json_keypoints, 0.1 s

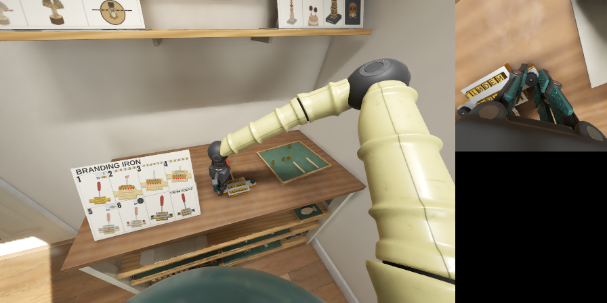R 595 76 47, 0 0 -100, 42 91 0, 22. Base. Camera 135 6 663, 77 6 -64, 7 -100 0
{"arm": {"points": [595.1, 76.4, 166.8, 586.2, 57.1, 46.8, 603.9, 95.7, 46.8]}, "base": [0.0, 0.0, 0.000]}

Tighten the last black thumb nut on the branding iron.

{"arm": {"points": [595.3, 77.7, 166.6, 583.0, 67.1, 46.6, 607.3, 87.1, 46.5]}, "base": [0.0, 0.0, 0.001]}
